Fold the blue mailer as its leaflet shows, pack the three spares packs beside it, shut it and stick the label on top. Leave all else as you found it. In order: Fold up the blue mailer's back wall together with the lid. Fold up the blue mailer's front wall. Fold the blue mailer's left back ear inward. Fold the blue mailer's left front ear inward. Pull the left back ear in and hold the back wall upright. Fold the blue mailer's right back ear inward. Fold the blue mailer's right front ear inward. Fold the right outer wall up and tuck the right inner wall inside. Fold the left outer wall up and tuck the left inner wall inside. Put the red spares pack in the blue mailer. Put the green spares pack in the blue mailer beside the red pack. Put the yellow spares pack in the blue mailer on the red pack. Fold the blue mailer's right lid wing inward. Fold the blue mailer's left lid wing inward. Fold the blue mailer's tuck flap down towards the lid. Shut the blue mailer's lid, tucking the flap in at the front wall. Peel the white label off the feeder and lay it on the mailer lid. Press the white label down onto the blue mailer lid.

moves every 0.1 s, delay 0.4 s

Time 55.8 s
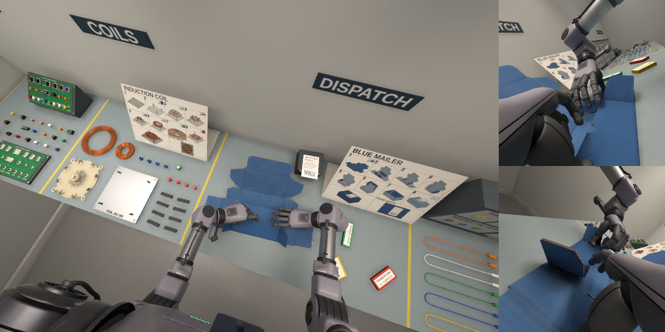C569 R547728267481598501402481510096t516462606i529632604m505633605r481633602l455624583e550652202 L500723272546588493414542471029t509484608i524423610m505456575r489460566l473462560e439650203

L497492487498499500500t510499500
L494490479495498502500t510498501
R499506498499500499500t501502501i500498502 L492492471493495502500t506498500
R498509499498500494500 L490497467492492501500
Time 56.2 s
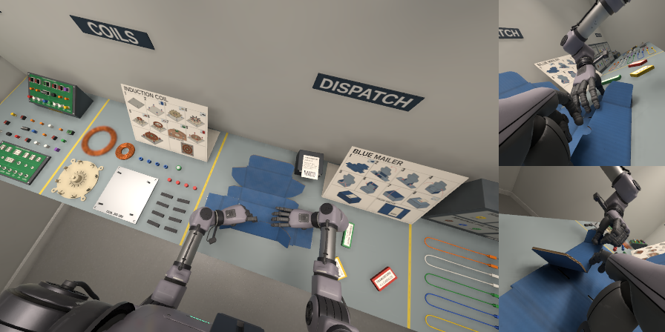C568 R547729268480598501402480509096t516462606i529633603m505633605r481633602l455624583e551652203 L499719269547588493415544472031t505486608i524423610m505456575r489460566l473462560e439649199

R498512499497501489500 L491500473493492501500
R498514499497501487500t500501501i499495504 L495501487
R498515500497501486500i499491508
R498517500497501484500i498485513 L499501501500500500500
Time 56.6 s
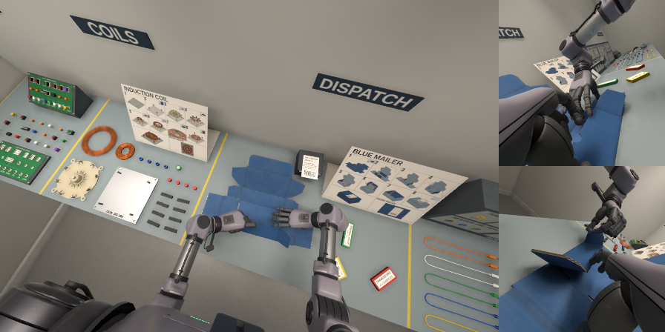C568 R547729268483598500402483509096t516462607i529634602m505633605r481633602l455624583e549652204 L496716260546588489416540464029t515484608i524423610m505456575r489460566l473462560e438645188

R498517500498502485500
Ri497477522
Ri497474525
R499512499t499501501i497472525
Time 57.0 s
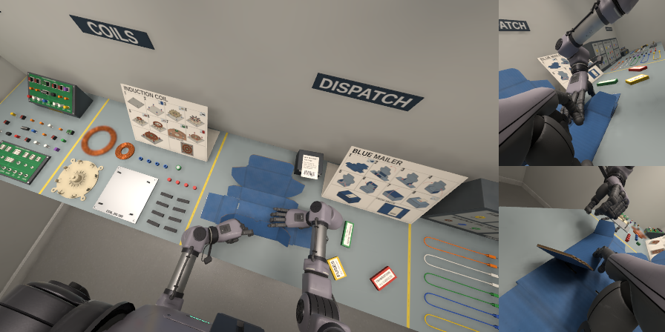C569 R547732267497600496400497508096t516463607i531646590m505633605r481633602l455624583e543651204 L495716253546588487417537458029t515484608i524423610m505456575r489460566l473462560e437643184

Ri496469526m500498502
Ri496466527
Rt498501501i496464527m500499502
Ri496463526 L497500500
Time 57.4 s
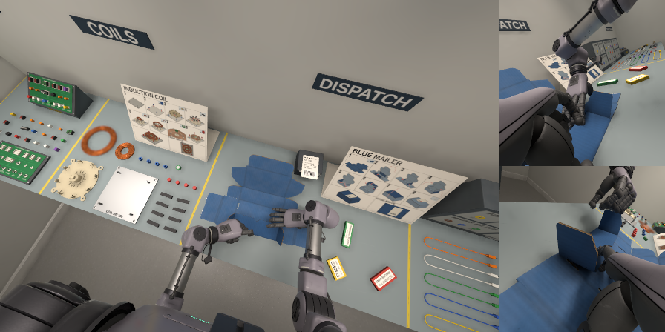C568 R547733268500600496400501507096t517462606i531646589m505634604r481633602l455624583e542652206 L495716255546588488418537457029t515484608i524423610m505456575r489460566l473462560e438643185

R501513499499503489500i496462526
Ri496462525 L497499500
Ri496462525
Rt499501501m500500499 L499500500
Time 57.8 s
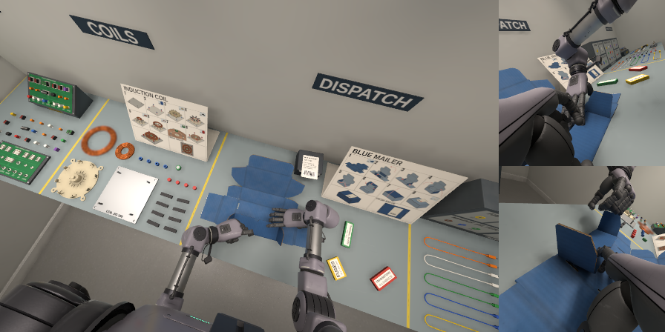C568 R546733268499600496400500507096t516462606i531645591m505633606r481633602l455624583e542652206 L495716255546588488417537458029t515484608i524423610m505456575r489460566l473462560e438643185

hold
hold
Ri496461525
hold
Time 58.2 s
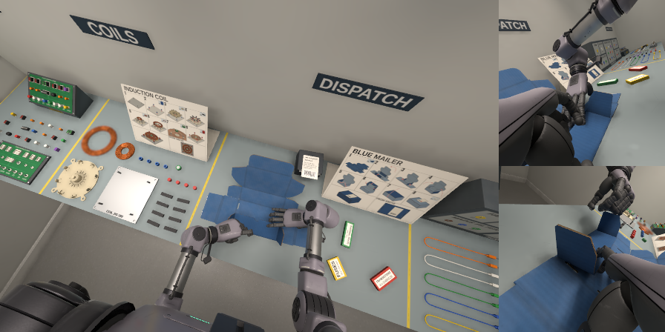C568 R546733268499600495400499507096t515462606i530643593m505633606r481633602l455624583e542652206 L494716255546588488417537458029t515484608i524423610m505456575r489460566l473462560e437643185

Rt499501501
hold
hold
hold
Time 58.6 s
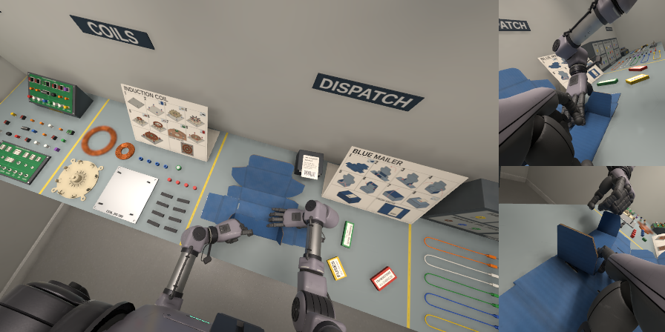C568 R546733268499600495400500508096t515462606i530643593m505633605r481633602l455624583e542652206 L494716255546588488417537458029t515484608i524423610m505456575r489460566l473462560e438643185

hold
hold
hold
hold
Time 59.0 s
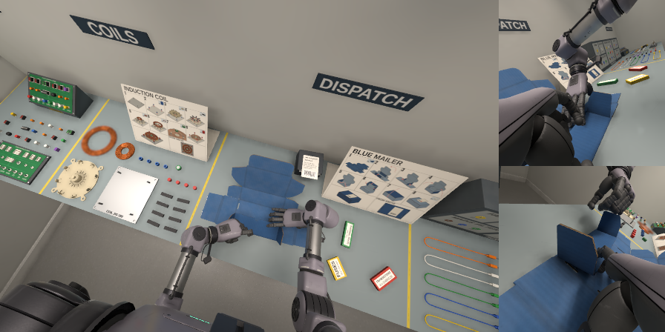C568 R546733268499600495400500508096t515462606i530643593m505633605r481633602l455624583e542652206 L494716255546588488417537458029t515484608i524423610m505456575r489460566l473462560e438643185

hold
hold
hold
Rt499502501
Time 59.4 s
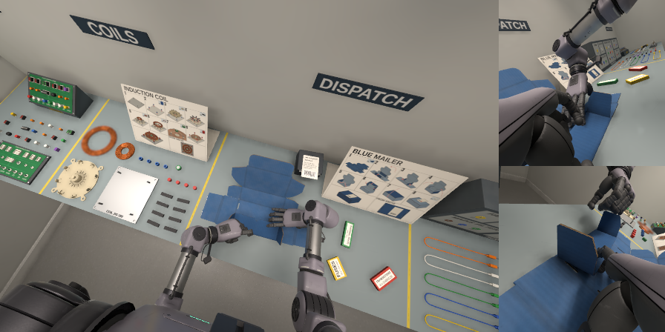C568 R546733268499600495400500508096t515462606i530643593m505633605r481633602l455624583e542652206 L494716255546588488417537458029t515484608i524423610m505456575r489460566l473462560e438643185

hold
hold
hold
hold
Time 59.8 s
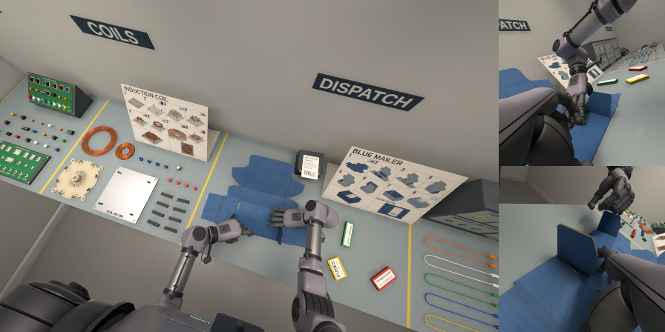C568 R546733268499600495400500508096t515462606i530643593m505633605r481633602l455624583e542652206 L494716255546588488417537458029t515484608i524423610m505456575r489460566l473462560e438643185

hold
hold
hold
hold
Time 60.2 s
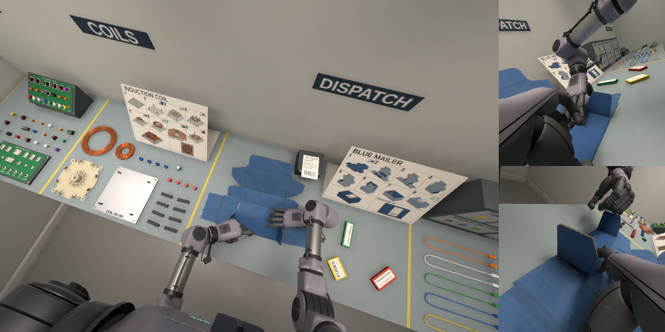C568 R546733268499600495400500508096t515462606i530643593m505633605r481633602l455624583e542652206 L494716255546588488417537458029t515484608i524423610m505456575r489460566l473462560e438643185

hold
hold
hold
hold
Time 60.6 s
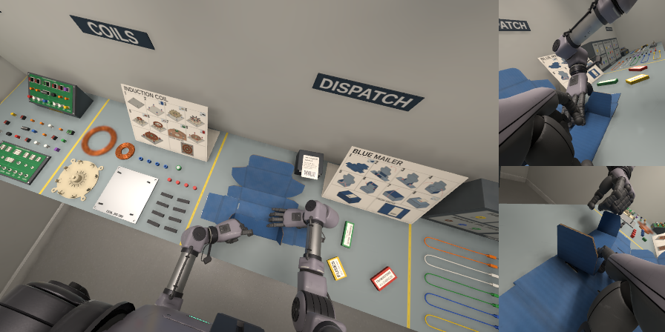C568 R546733268499600495400500508096t515462606i530643593m505633605r481633602l455624583e542652206 L494716255546588488417537458029t515484608i524423610m505456575r489460566l473462560e438643185

hold
hold
hold
hold
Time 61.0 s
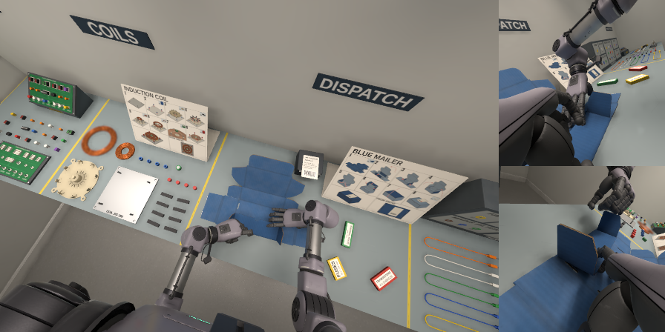C568 R546733268499600495400500508096t515462606i530643593m505633605r481633602l455624583e542652206 L494716255546588488417537458029t515484608i524423610m505456575r489460566l473462560e438643185

hold
hold
hold
hold
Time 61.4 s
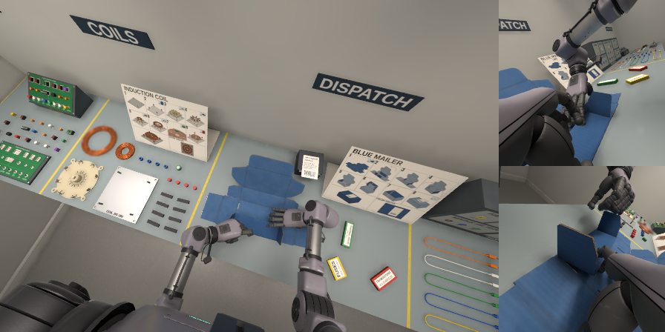C568 R546733268499600495400500508096t515462606i530643593m505633605r481633602l455624583e542652206 L494716255546588488417537458029t515484608i524423610m505456575r489460566l473462560e438643185

hold
hold
hold
hold
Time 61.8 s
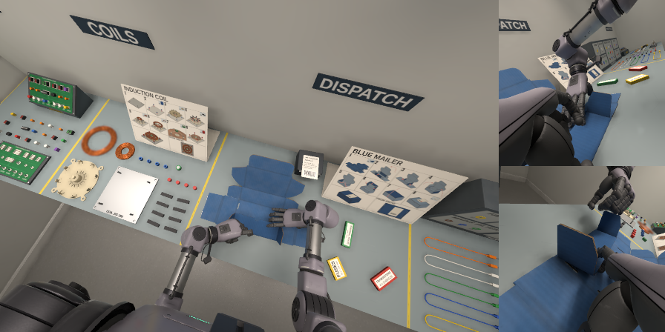C568 R546733268499600495400500508096t515462606i530643593m505633605r481633602l455624583e542652206 L494716255546588488417537458029t515484608i524423610m505456575r489460566l473462560e438643185

hold
hold
hold
hold
hold
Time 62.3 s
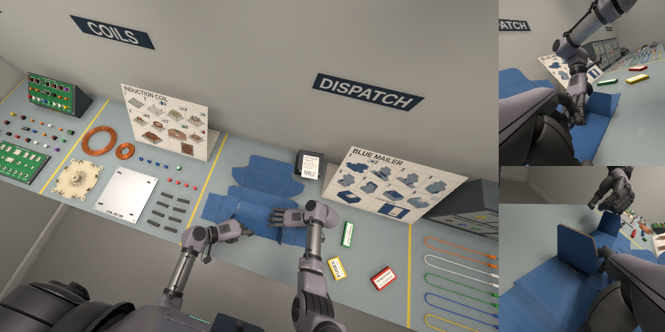C568 R546733268499600495400500508096t515462606i530643593m505633605r481633602l455624583e542652206 L494716255546588488417537458029t515484608i524423610m505456575r489460566l473462560e438643185

hold
Rt500502502
hold
hold
hold
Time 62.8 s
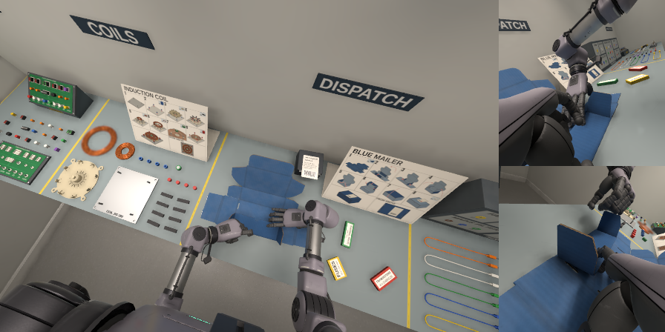C568 R546733268499600495400500508096t515462606i530643593m505633605r481633602l455624583e542652206 L494716255546588488417537458029t515484608i524423610m505456575r489460566l473462560e438643185

hold
hold
hold
hold
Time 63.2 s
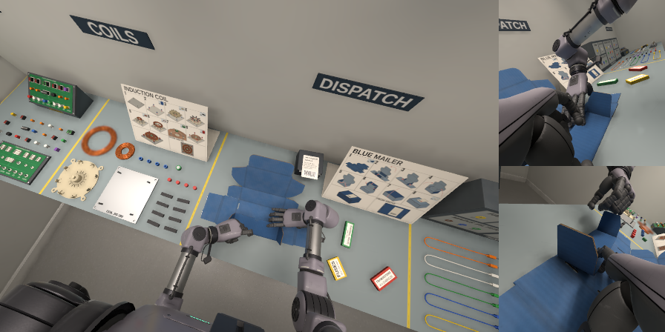C568 R546733268499600495400500508096t515462606i530643593m505633605r481633602l455624583e542652206 L494716255546588488417537458029t515484608i524423610m505456575r489460566l473462560e438643185

hold
hold
hold
hold
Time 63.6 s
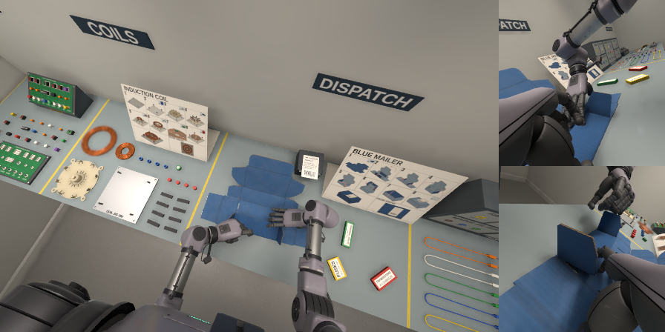C568 R546733268499600495400500507096t515462606i530643593m505633605r481633602l455624583e542652206 L494716255546588488417537458029t515484608i524423610m505456575r489460566l473462560e438643185

hold
hold
hold
hold
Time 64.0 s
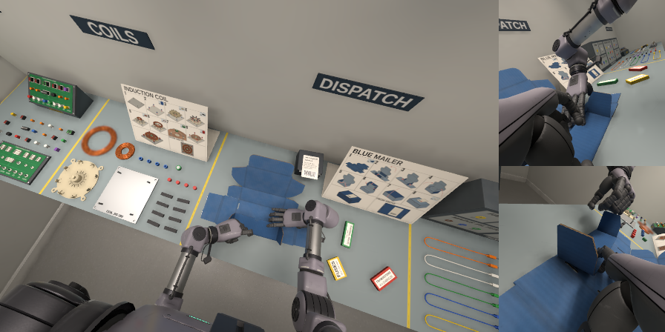C568 R546733268499600495400500507096t515462606i530643593m505633605r481633602l455624583e542652206 L494716255546588488417537458029t515484608i524423610m505456575r489460566l473462560e438643185

hold
hold
hold
R504509500501503494500
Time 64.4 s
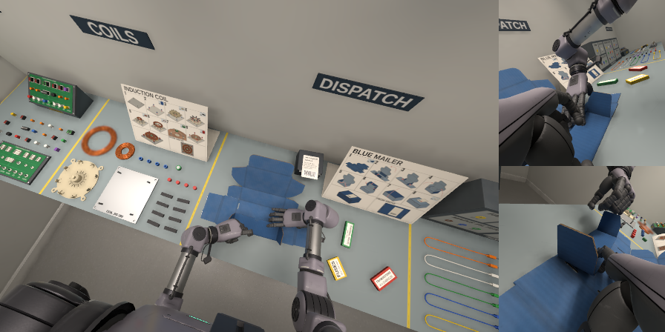C568 R546733268499600495400500507096t515462606i530643593m505633605r481633602l455624583e542652206 L494716255546588488417537458029t515484608i524423610m505456575r489460566l473462560e438643185

R504505500502504499500
R506502500502505501500
R507499501503505503500
R507497502503505505500
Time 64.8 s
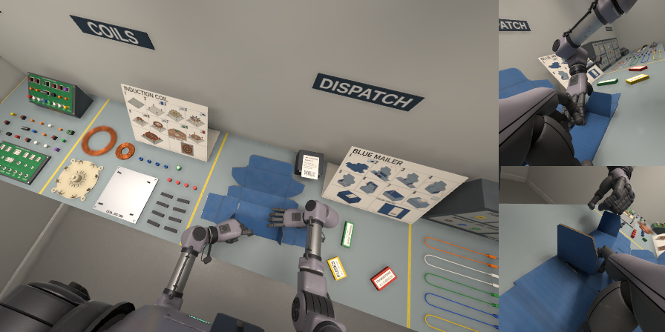C568 R546733268499600495400499508096t515462606i530642595m505633605r481633602l455624583e543652206 L494716255546588488417537458029t515484608i524423610m505456575r489460566l473462560e438643185

R506497501503504507500
R505496500503503508500t501501501i498483507
R504494501503503509500i499491504
R503493501503503510500t502501501i500498501
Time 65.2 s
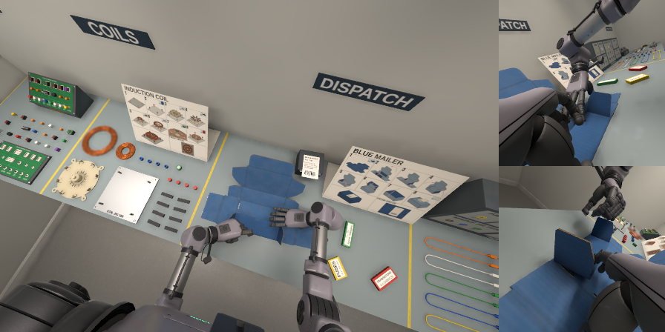C569 R546729268487599500402487512096t514463607i528623611m505633605r481633602l455624583e547652202 L494715254546588487417537458029t515484608i524423610m505456575r489460566l473462560e437643184

R503493501503503510500i500506498
R501495501502502507500i501510496
R500499501500501502500t502501501i501510495
R499505500498500495500i501512493
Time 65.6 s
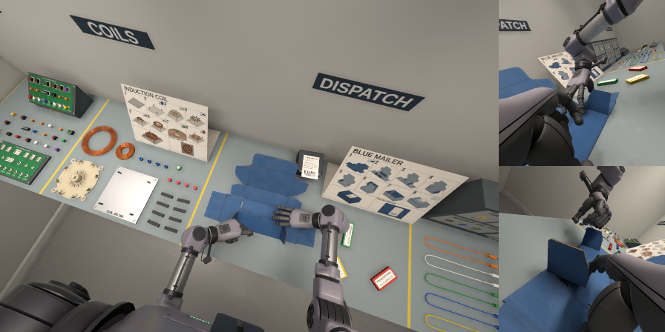C568 R547727269475597505404475514096t514463607i527610616m505633605r481633602l455624583e554652201 L494716255546588488417537458029t515484608i524423610m505456575r489460566l473462560e438643184

R498510501497500490500i501512493
R498513501496500487500t501500500i501509494
R498513501495499486500i501505496
R498514500495499486500
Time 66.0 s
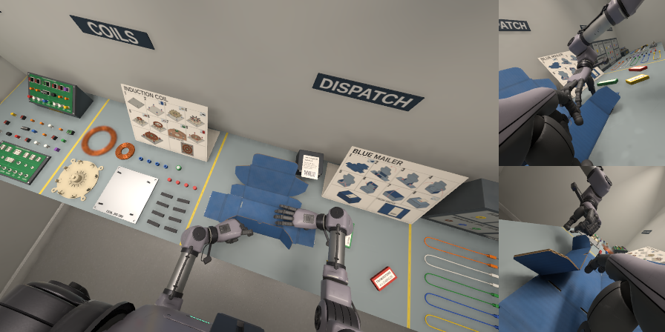C568 R547726270471596506406471515096t516463607i528622611m505633605r481633602l455624583e555652201 L494716255546588488417537458029t515484608i524423610m505456575r489460566l473462560e438643184

R499514500495499487500t499500500
R499515500495499487500
R500514500496499488500
R500512499498499492500t498501500
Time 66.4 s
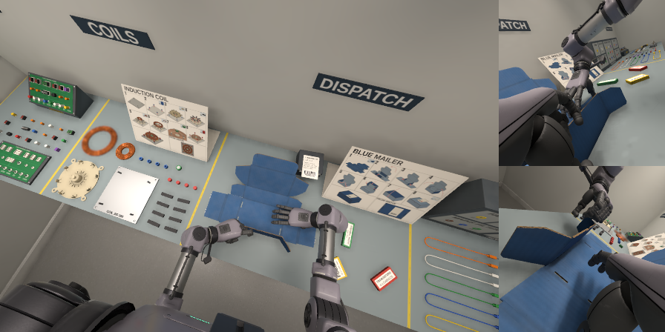C568 R547731270489599500402489516096t517463607i529632605m505633605r481633602l455624583e546652203 L494716255546588488417537458029t515484608i524423610m505456575r489460566l473462560e438643184

R498511499i500498502
Rt499500500i500497503m500494508r500497502
R498510498497501494500i500496504m500493509
Rm500492509r500497503 L497497500
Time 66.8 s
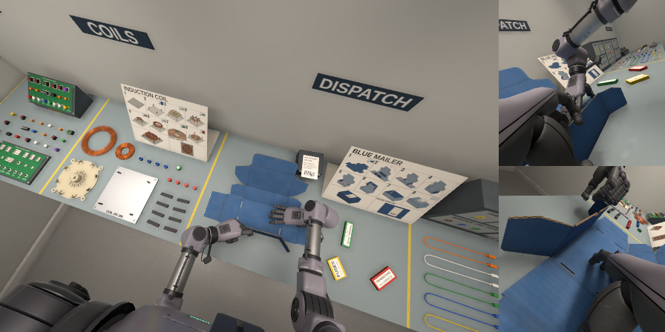C568 R547734271504600496401505514096t516462607i529635602m505638599r481635600l455624583e541652206 L495716255546588488418537458029t515484608i524423610m505456575r489460566l473462560e438643185

Ri499495504m500491510 L490480500
Rm500490511 L483465502499499500500t500502502i500498502
Rt498500500m500489511r500497502 L479469508496498502500t500505506i500494507
R498511498i499495503m500489511 L479481517492497504500t500509511i500494509
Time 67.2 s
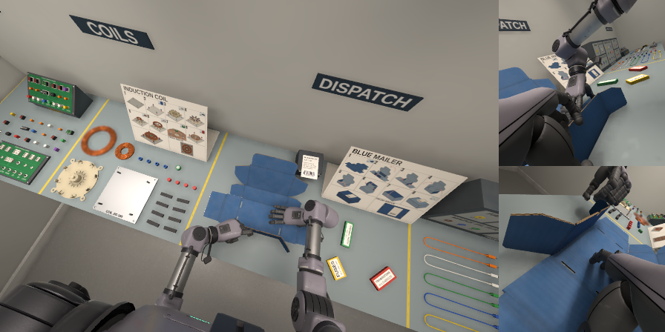C568 R547734271503600496401503514096t516462606i529634603m505638600r481634601l455624583e542652206 L495716255546588488418537458029t515484608i524423610m505456575r489460566l473462560e437643184

Ri499495503m500488511 L479495525488496506500t500510513i501490513
Rm500487511 L478503529486495507500t500511510i501490509
Rm500486511 L478507530485495507500t500511505i501489505
Rm500486511 L478508530484494508500t500510502i501490501
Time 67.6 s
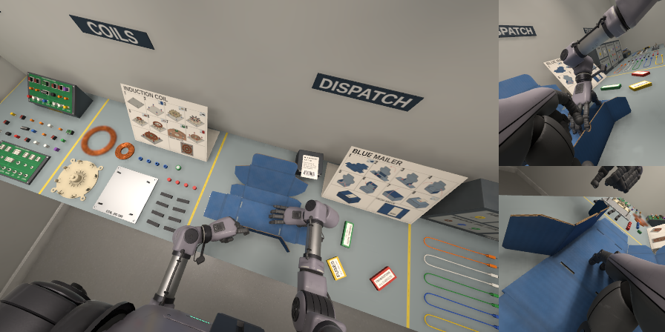C568 R547733271502600497401502514096t516462606i529633604m505637602r481633602l455624583e542652206 L488705257545588485418534454035t515487612i524419614m505456575r489460566l473462560e431642183

Ri500498502m500485511 L479508530485494508500t500510500i501490500
Rm500484512r500501500 L478507530485495508500t501509499i501491499
L478507531485495508500
Ri500499502m500483512r500501499 L478508531485494508500t500503499
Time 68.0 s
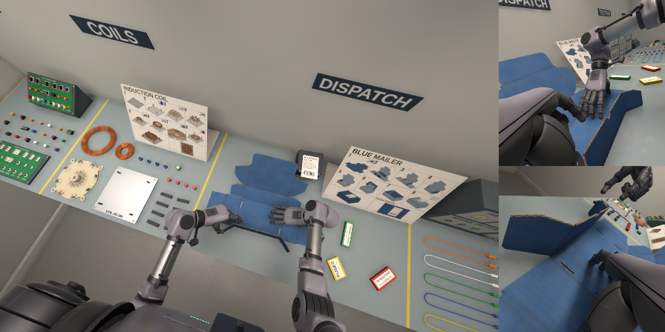C568 R547733271501600497401502514096t515462606i529631605m505637603r481632603l455624583e542652206 L478707270537587467420512442058t515503624i525404625m505456575r489460566l473462560e423647197

Rm500483512 L478509530485494508500
Ri500499501m500482512 L477508530485495508500
Rt498501500 L478508530485495508500
Ri500499500m500481512 L479509531486495508500
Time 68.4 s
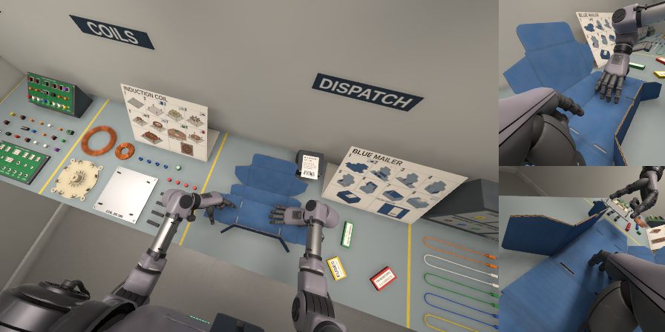C568 R547733271501600497401501514096t515462606i529631605m505636604r481633603l455624583e542652206 L470710282531581451425490435071t515511623i526395624m505456575r489460566l473462560e419650215

Rm500481512 L486513532489496506500
Ri500500499m500480512 L496516533492497504500
L508518529
Ri500501499m500480512 L517517521
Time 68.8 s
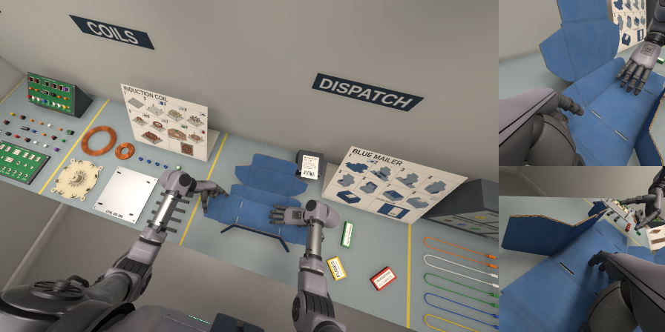C568 R547733271501600497401501513096t515462606i529631606m505636604r481633602l455624583e542652206 L461713293528573437431469434071t515512623i526395624m505456575r489460566l473462560e419650234

Ri500501500 L524512506
Rt500500501i500501500m500479513 L527505495
L517502493
L505500497500500501500
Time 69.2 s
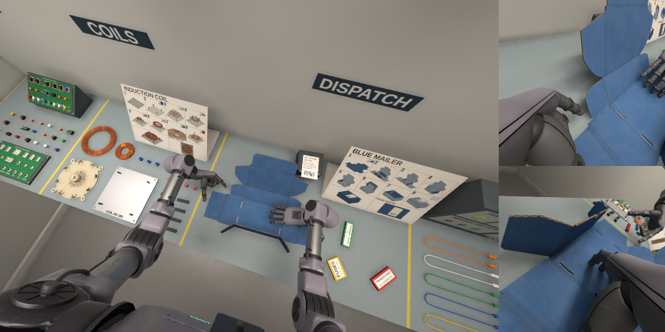C568 R547733271501600497401501513096t514462606i529631605m505635604r481633602l455624583e542652206 L463720307527567431435460436071t515512623i526395624m505456575r489460566l473462560e428648251

Rm500478513
Rm500477513 L499500500
hold
Rt500500499
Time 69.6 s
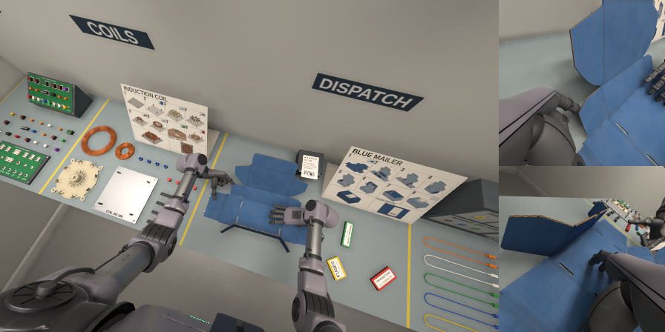C568 R547733271501600497401501513096t515462607i529632605m505636604r481633602l455624583e542652206 L471722305527568431435460435071t515512623i526395624m505456575r489460566l473462560e434649249

Rm500476513
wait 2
L496493491497493497500
Rm500476513 L495486482494486494500
L496484476492484493500
L502484476492484492500
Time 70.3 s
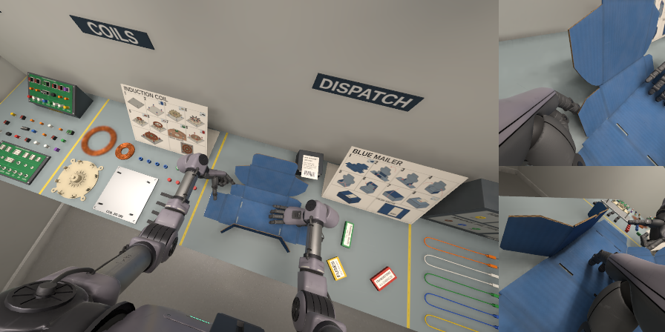C568 R546733271501600497401501513096t515462606i529632605m505634604r481633602l455624583e542652206 L471721305526568431435459436071t515512623i526395624m505456575r489460566l473462560e434649250

L508486477493484491500i500501501
L513488477494484490500
L517491479494484489500
Rm500477513 L519495480495484489500i499503501
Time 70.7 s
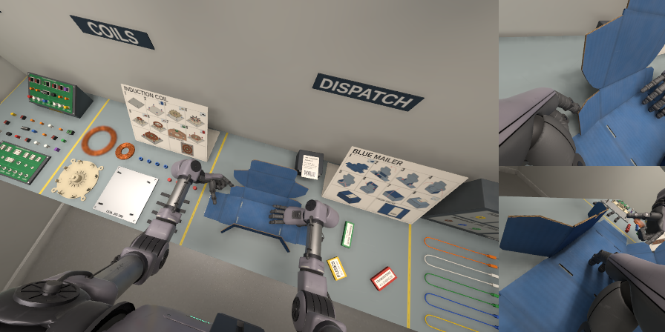C568 R546733271500600497401501513096t515462606i529632605m505634604r481633602l455624583e542652206 L471716299544559432445458428072t515512623i526394624m505456575r489460566l473462560e425651236

L522498483496484490500
Rt501500500l500501498 L524500485496484491500
L526502488496484491500
L528504490496484490500i500502501
